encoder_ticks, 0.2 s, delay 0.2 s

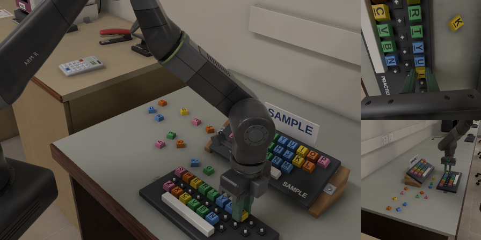R joints 65 59 74 0 48 -129, 238 -549 38, 0 0 -100, 89 -45 0, 20. Torso joints 453. Base. Camera -381 -640 654, 79 30 -53, 35 -94 0
2793,2715,2886,2047,2591,586,20,453,0,0,2048

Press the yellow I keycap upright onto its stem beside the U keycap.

2793,2710,2890,2047,2591,586,35,452,0,0,2048
